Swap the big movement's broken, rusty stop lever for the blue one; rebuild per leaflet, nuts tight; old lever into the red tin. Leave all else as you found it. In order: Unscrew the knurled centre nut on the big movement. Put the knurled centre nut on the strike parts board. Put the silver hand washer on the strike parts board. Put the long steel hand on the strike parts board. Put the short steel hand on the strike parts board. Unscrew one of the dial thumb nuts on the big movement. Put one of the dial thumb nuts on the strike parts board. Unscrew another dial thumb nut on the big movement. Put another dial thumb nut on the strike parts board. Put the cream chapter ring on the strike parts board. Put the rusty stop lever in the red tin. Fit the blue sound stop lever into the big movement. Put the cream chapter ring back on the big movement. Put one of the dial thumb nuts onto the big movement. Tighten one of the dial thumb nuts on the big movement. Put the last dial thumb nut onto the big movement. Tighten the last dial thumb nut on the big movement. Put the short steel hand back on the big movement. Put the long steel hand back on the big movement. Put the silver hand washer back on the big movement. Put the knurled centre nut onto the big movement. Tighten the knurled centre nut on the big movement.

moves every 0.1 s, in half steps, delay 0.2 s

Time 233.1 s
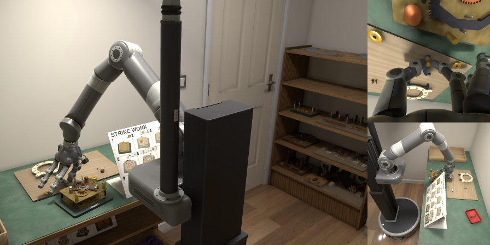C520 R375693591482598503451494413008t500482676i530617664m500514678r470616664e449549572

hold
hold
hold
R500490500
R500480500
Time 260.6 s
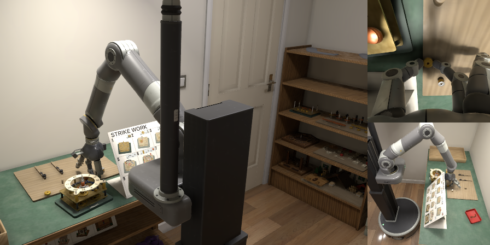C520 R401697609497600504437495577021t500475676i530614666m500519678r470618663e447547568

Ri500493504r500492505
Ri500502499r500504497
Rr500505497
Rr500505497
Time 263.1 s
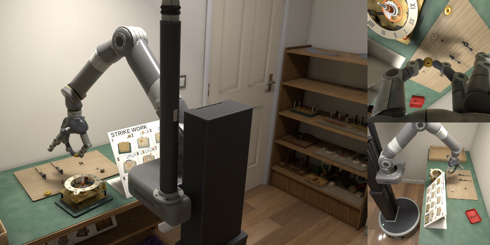C520 R385663601495600501402495521020t500476676i530614666m500519678r470620661e456534560

R532500460500404500500
R542500458498406500500
R553500459498406500500e547484517
R558500460500406500500
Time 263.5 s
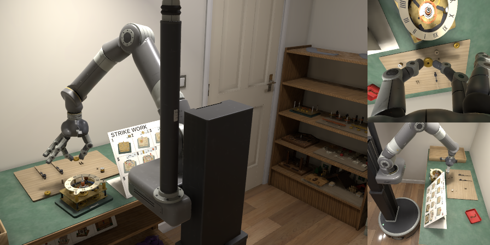C520 R389663591495600498414495449020t500476676i530614666m500519678r470620661e462532563

R562500461500406500500
R565500460499404498500
R567500460499404498500
R569502458498406500500
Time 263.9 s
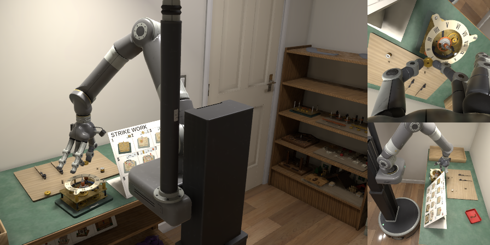C520 R402663582498600495471495404020t500476676i530614666m500519678r470620661e472528565

R567506458500406500500
R562512461500410498500
R548526470500432498500
R531536481498456500500
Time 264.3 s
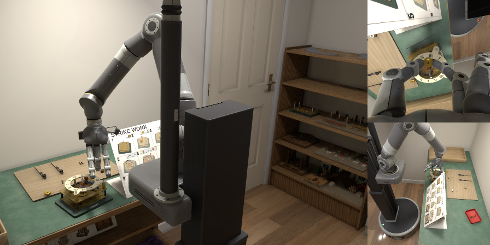C520 R417664573501600496543496410020t500476676i530614666m500519678r470620661e482524564

R514526491498478500500
hold
hold
hold
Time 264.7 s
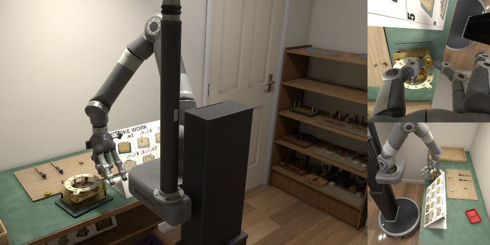C520 R423670570503600496568495426020t500476676i530614666m500519678r470620661e483525566

R500508500500500498500
R500518500
R498518500
R500512500
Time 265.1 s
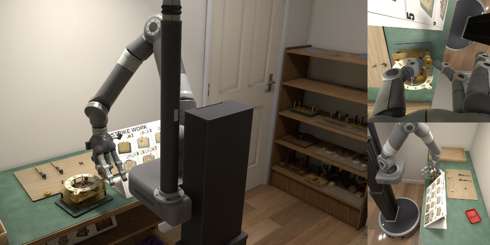C520 R423671569504600496567494426020t500476676i530614666m500519678r470620661e483525567

hold
R500502498
hold
hold
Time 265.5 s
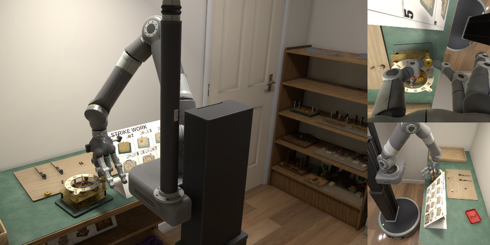C520 R422673570504600496567495426020t500476676i530614666m500519678r470620661e481527568

R502502500
R502504500
R500504500
hold
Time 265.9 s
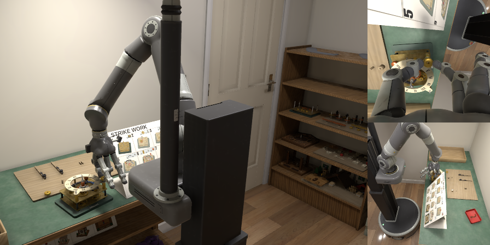C520 R422674570504600496567495426020t500476676i530614666m500519678r470620661e481527568

hold
R502502500501506502500
R502504499505518505500
R500504498505548503500
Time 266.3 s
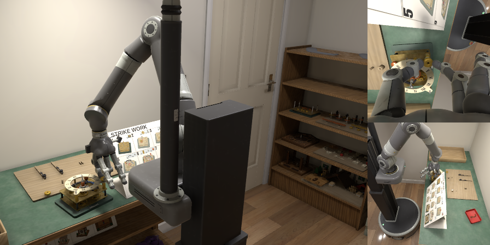C520 R422674570504600496567495426019t500476676i530614666m500519677r470620661e480527568

R500504498505578503500
R500504500504594501500
R500502500502600500500
R500504500500602500500
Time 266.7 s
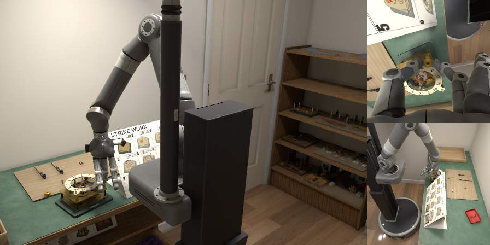C520 R422675569500600500529500404020t500475676i530614666m500518677r470620661e479524563

R500504500500600500500
R500502500500600500500
R500502500500600500500
R500504502500600500500
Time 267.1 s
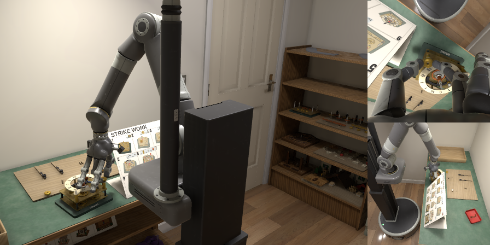C520 R422675569500600500454500411020t500475676i530614666m500519677r470620661e474523557

R500502502500600500500
R500502502500600500500
R500502500500600500500
R502502500500600500500
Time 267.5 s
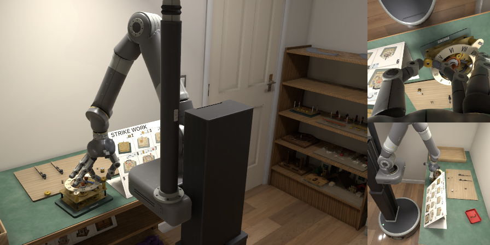C520 R422675570500600500405500468020t500476676i530614666m500519677r470620661e471521552

R501504502500600500500
R502504500500600500500
R502502500500600500500
R502502500500600500500
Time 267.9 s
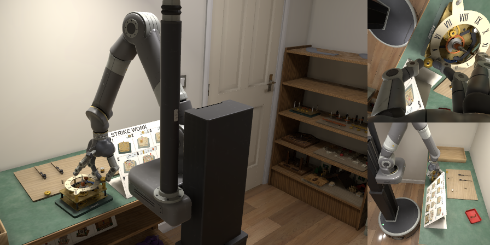C520 R422675570500600500410500543020t500476676i530614666m500519677r470620661e467521546

R502502500500596500500
R502502500500562500500
R500502500500522500500
hold
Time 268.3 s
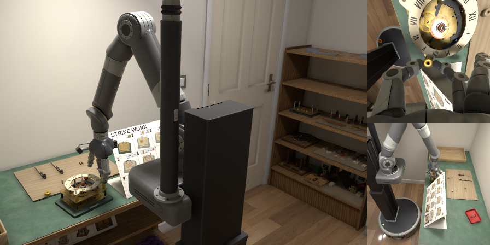C520 R422675570500600500460500592020t500476676i530614666m500519677r470620661e464521541

hold
Rt500503499i500501499m500495499r500501499
R500500500500496500500t500501500i500501500m500499500r500501500
R500498500500480500500t500499500m500501500r500499500
R502498500500460500500t500497500i500499501m500503500r500501500
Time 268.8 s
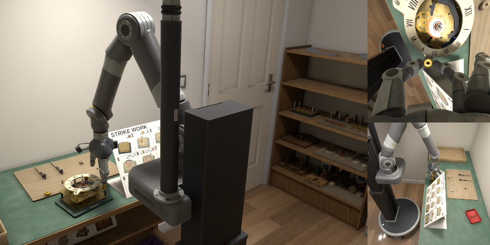C520 R422675570500600500464500593020t500476676i530614666m500519677r470620661e464521540

R502498500500436500500t500496500m500504500r500500501
R498498500500414500500t500496500m500504500r500501500
R498500500500406500500t500498500i500501499m500504500
R500500500500404498500t500499500i500505495m500503500r500502498
